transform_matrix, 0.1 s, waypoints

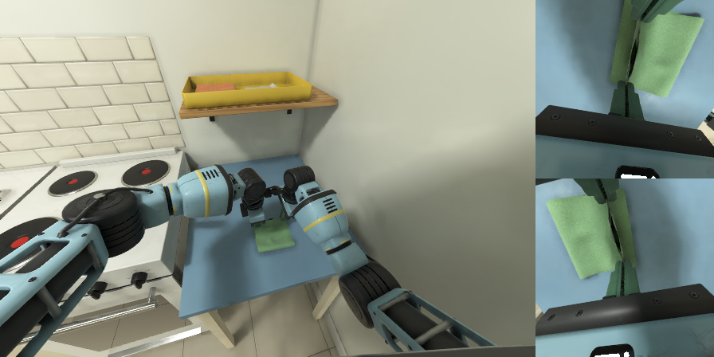R 572 -82 858, 10 16 -98, 97 21 13, 2. L 550 15 856, 7 -6 -100, -98 -19 -6, 2. Base. Head -3 40. Camera 153 -4 1403, 76 -4 -64, -5 -100 0
right matrix: -0.227 0.969 0.097 0.572 0.964 0.210 0.162 -0.082 0.137 0.131 -0.982 0.858; gripper: 0.002
left matrix: 0.190 -0.979 0.072 0.550 -0.979 -0.194 -0.057 0.015 0.070 -0.059 -0.996 0.856; gripper: 0.002
base: 0.000 0.000 0.000
head: -0.048 0.700

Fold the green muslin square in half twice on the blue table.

right matrix: -0.228 0.967 0.113 0.576 0.964 0.208 0.163 -0.081 0.135 0.146 -0.980 0.851; gripper: 0.004
left matrix: 0.190 -0.978 0.085 0.555 -0.979 -0.194 -0.054 0.016 0.069 -0.073 -0.995 0.849; gripper: 0.000
base: 0.000 0.000 0.001
